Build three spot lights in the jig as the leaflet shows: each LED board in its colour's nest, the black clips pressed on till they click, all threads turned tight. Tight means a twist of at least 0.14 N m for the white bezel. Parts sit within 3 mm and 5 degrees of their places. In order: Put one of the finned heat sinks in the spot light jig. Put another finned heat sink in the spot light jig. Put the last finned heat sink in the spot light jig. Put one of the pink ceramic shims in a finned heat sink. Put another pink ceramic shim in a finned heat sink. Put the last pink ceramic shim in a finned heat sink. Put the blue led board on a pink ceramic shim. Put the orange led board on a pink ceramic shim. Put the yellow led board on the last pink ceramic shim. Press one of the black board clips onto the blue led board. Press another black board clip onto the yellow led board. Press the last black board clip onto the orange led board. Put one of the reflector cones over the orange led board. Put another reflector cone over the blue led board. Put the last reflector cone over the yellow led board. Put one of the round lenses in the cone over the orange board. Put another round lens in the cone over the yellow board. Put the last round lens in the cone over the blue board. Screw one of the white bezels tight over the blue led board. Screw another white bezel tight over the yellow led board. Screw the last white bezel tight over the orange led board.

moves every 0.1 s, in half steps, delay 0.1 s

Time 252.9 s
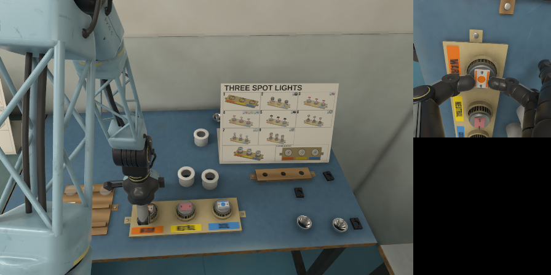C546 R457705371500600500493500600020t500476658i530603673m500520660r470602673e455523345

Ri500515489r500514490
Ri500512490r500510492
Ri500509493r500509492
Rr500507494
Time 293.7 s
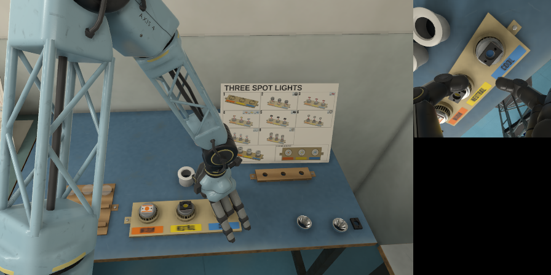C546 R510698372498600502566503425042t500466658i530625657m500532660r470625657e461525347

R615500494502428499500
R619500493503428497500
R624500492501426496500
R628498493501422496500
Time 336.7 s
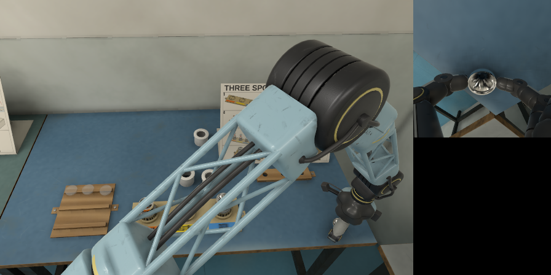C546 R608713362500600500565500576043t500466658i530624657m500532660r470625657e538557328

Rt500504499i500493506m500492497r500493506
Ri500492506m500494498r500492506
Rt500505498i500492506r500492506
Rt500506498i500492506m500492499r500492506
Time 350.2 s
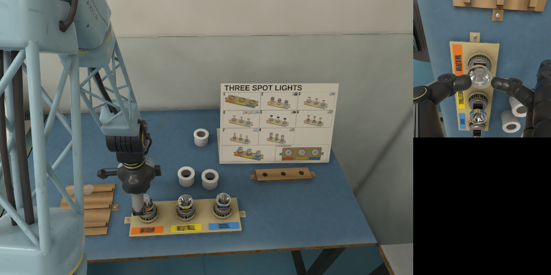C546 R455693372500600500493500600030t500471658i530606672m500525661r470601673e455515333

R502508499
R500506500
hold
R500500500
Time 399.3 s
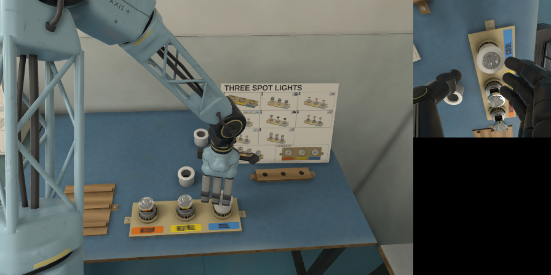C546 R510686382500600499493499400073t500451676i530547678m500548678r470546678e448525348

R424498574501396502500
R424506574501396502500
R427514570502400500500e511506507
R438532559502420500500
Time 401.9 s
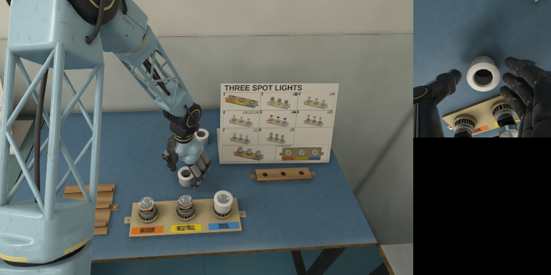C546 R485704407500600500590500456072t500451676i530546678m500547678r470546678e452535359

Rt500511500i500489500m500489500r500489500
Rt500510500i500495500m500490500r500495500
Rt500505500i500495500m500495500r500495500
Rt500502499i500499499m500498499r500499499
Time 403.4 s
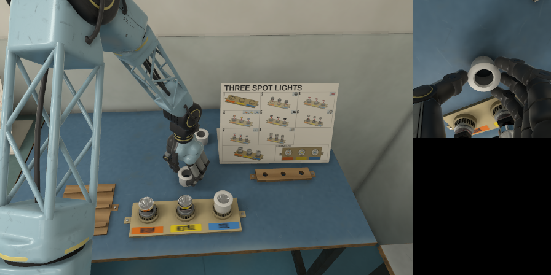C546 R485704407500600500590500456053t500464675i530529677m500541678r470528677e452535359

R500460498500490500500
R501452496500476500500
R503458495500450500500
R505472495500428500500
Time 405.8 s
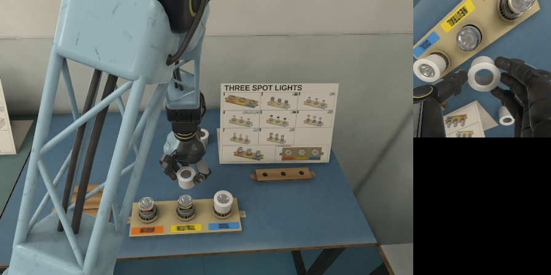C546 R487683389500600500413500549053t500464675i530529677m500541678r470528677e487517326

R498494477500416500500e536500472
R497494479498416500500e535502474
R497494479498416500500
R499496479500416500500
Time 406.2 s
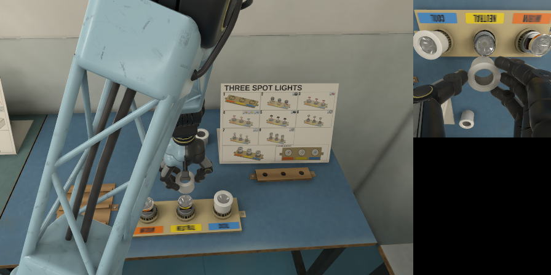C546 R487682385500600500401500490053t500464675i530529677m500541678r470528677e495517320

R500496477500416500500
R498496477500416500500
R497496479500416502500
R497498479500418502500
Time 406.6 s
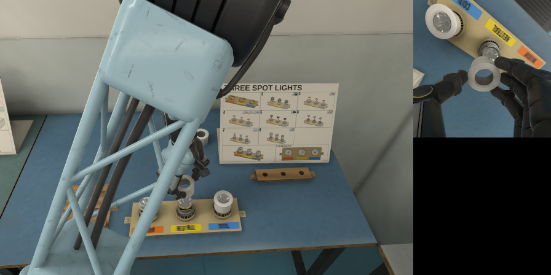C546 R486681380500600500424500434053t500464675i530529677m500541678r470528677e501517314

R499498479500426500500
R498498483500438500500
R499500487500454500500
R500502490500468500500t500509499i500497499m500485497
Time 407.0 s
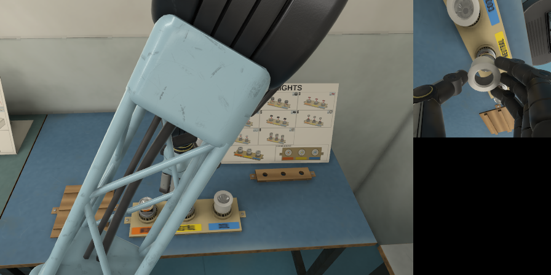C546 R486680376500600500469500405053t500464675i530529677m500541678r470528677e508519309

R500506492500482500500
R498508493
R499508498
R500506500500500500500t500509498i500499500m500487498
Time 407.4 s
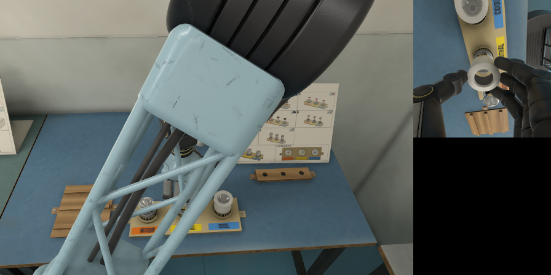C546 R486682374500600500484500401053t500463676i530528676m500540678r470528677e510520309

Rt500508498m500489498
Ri500500501r500501500
Rm500488498
Rt500507499
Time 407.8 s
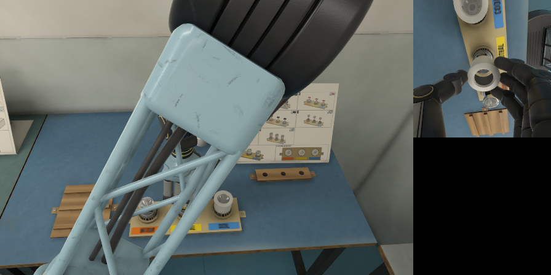C546 R486683374499600500484500401053t500463676i530529677m500540678r470528677e511520309

Ri500499499m500489498
R500504502499500498500t500506499
R500508502497500497500i500500499
R500508502497500497500m500488498
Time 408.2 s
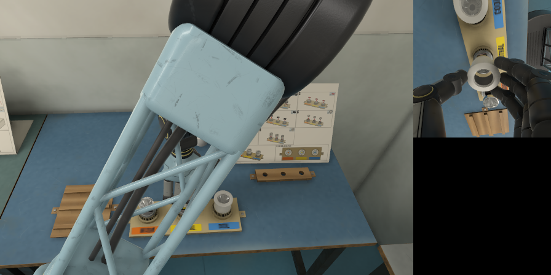C546 R486683374500600500484500401053t500463676i530528677m500540678r470529677e510520310

R500506500
R500506498t500508498
R500508500m500487498r500499500
R500510500t500509498
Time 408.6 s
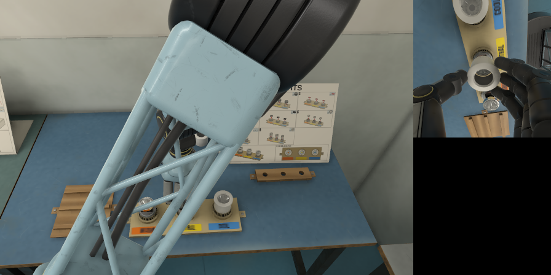C546 R486684374501600498484499401053t500463676i530529676m500540678r470529677e510521312

R500508500
hold
hold
R500500500
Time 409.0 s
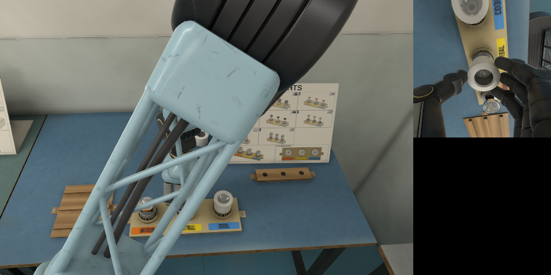C546 R486686374501600498484498401053t500463676i530529676m500540678r470528677e511522314

hold
R500502500
R500510500t500507499i500500501
R498520500
R500528500
R500530500m500489498
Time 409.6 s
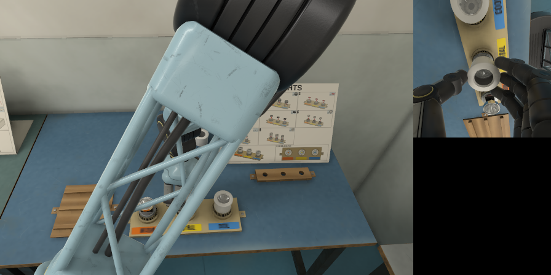C546 R486688374501600498484499401053t500463676i530529677m500540678r470528677e511523315

R500526500m500490499r500501501
R498518500t500507499
R500512500t500506499i500501500r500501500
R500506500500504500500t500505499m500490498r500501500
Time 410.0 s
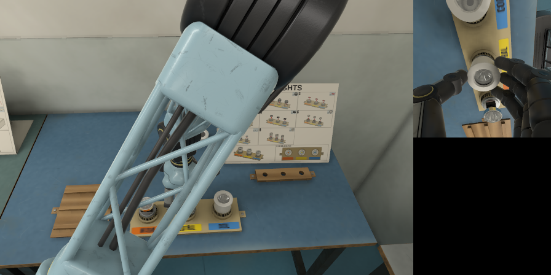C546 R486694375501600498484498401054t500463676i530529677m500540679r470529678e512526320

R500504500500528500500m500491498
R502502500502556500500t500504499i500501500r500501500
R502502500502582500500t500505499
R504500499500600500500t500506499i500499500m500488499
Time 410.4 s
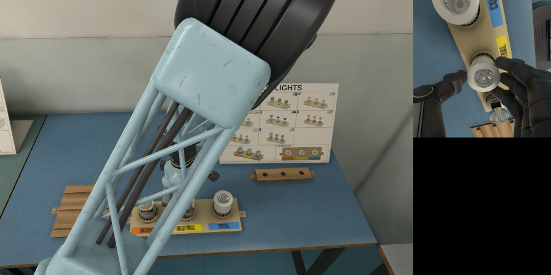C546 R486694374501600498465499406054t500463676i530530677m500540678r470529677e509525321

R504500499500612500500t500508498m500488498r500499499
R505502497500616500500
R503502497500616500500r500499500
R503500497500616500500
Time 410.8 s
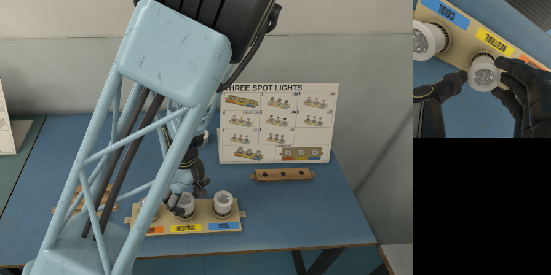C546 R487694374499600498410499457053t500463676i530529677m500540678r470529677e500522324

R501500496500614500500
R501500496500614500500m500489498
R501502496500616500500
R499500496500616500500
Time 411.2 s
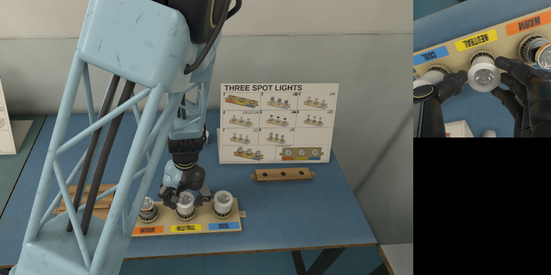C546 R487695374498600499407498537053t500464676i530529677m500541678r470529677e491519327

R497500495500614500500
R497500495500614500500
R497500497500614500500
R497500497500614500500
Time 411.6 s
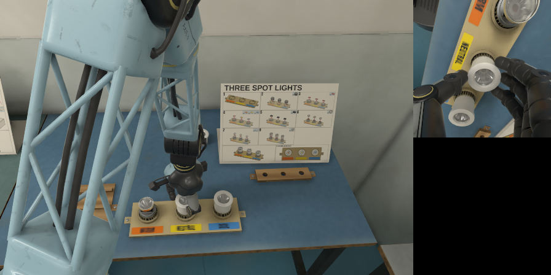C546 R487695373498600501465498594053t500464676i530529678m500541678r470529677e481517330

R496502499500616500500
R496502499500616500500
R496500501500614500500t500506499m500487498
R496500501500614500500
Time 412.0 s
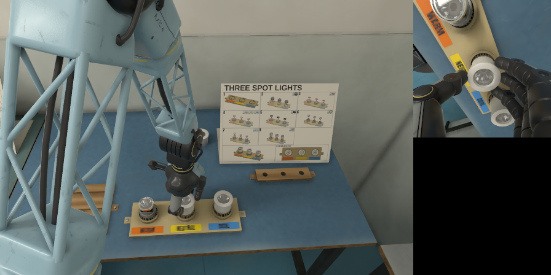C546 R486695373499600502546498589053t500464676i530529678m500541678r470529677e471517333

R496502501500616500500
R495502503500616500500
R497500503500614500500m500489498
R497502503500614500500
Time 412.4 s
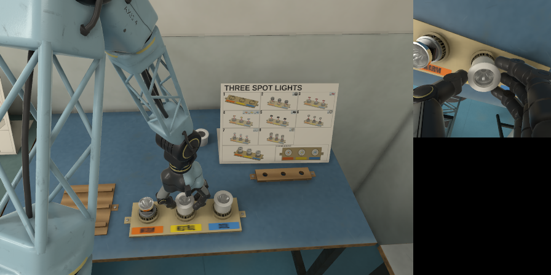C546 R485695373501600502597499525053t500464676i530529678m500541678r470529677e460518337

R497502503500614500500
R499502504500614500500e441516522
R499502504500612500500
R501502502498610500500
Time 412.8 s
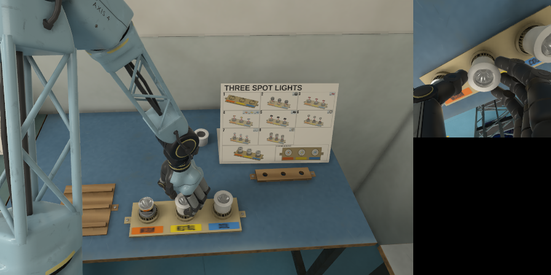C546 R485695374502600501584499446053t500464676i530529678m500541678r470529677e448520341

R501500502498608500500
R501502502500606500500t500506499m500487498
R501502502500604500500
R502502500500602500500
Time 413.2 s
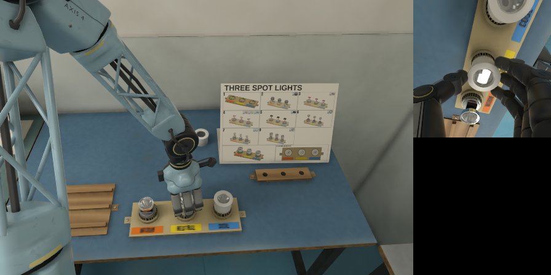C546 R486695374502600499521499402053t500464676i530529678m500541678r470529677e435525346

R502502500500594500500m500489498
R502502499500576500500
R502502499500554500500t500506499
R500502500500526500500m500488498
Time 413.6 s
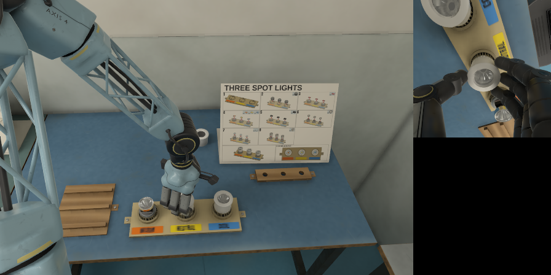C546 R486695374501600498456499410053t500463676i530529678m500540678r470529677e426530350

Rm500489498
R500502500500500500500
hold
Rt500504499m500493499
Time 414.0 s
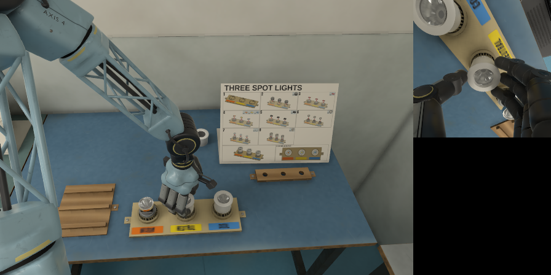C546 R486695374501600498446499416053t500463676i530529678m500540678r470529677e424531351

Rt500501500m500499500
R500500500500498500500t500499500i500501500m500501500r500501500
R500500500500496500500
R498502500500492500500t500499500i500502500m500501500r500502500
R498502500500488500500t500499500i500502500m500501500r500502500
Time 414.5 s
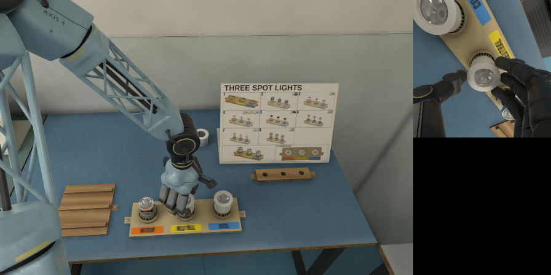C546 R486695374501600498447499415056t500462676i530530678m500542678r470529677e424531351

R500500500500474500500t500496500i500505500m500504500r500505500
R500498500500450500500t500491500i500511500m500507500r500511500
R498498500500424500500t500488500i500514501m500510500r500515501
R496500499500408500500t500492500m500507500
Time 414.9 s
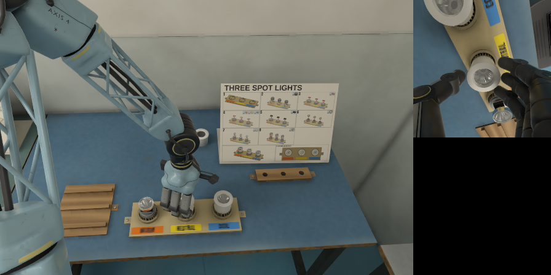C546 R486695375501600499471499404066t500457676i530537678m500546678r470537677e427529350

R496500499500398500500i500507500m500503500
R498500500500394500500r500503500
R499498498500392500500m500498500
R499498496500392502500
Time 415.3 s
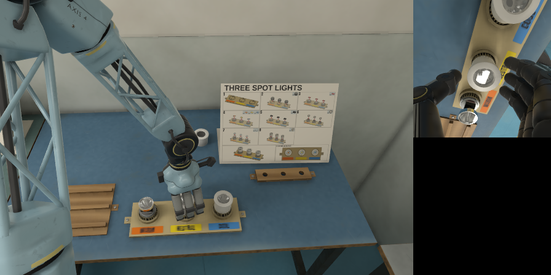C546 R485695374502600499543499410077t500451676i530546678m500551678r470546678e437524346

R499498496500392502500m500497500
R499500496500392500500m500497500
R499500496500390500500
R499500496500386502500
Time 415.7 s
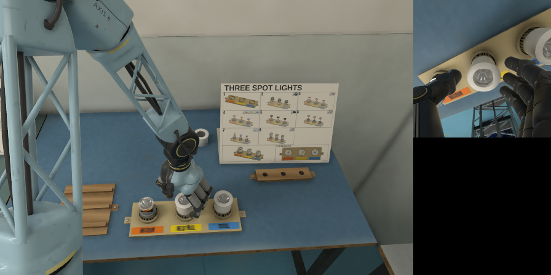C546 R485695374502600500594498467074t500451676i530547678m500548678r470547678e449520341

R503500497500382502500
R505498497500382500500
R503498497500382500500
R503500497500382502500
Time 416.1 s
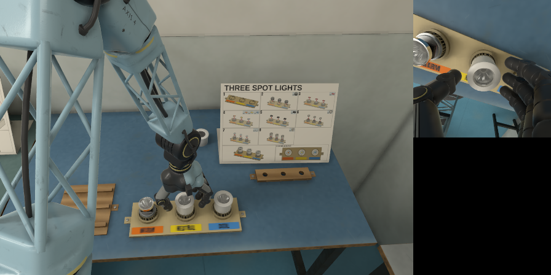C546 R485695373501600501587499549073t500451676i530547678m500548678r470547678e461518337

R507500498500382502500
R506500500500382502500
R504498501500380502500
R504500501500380500500
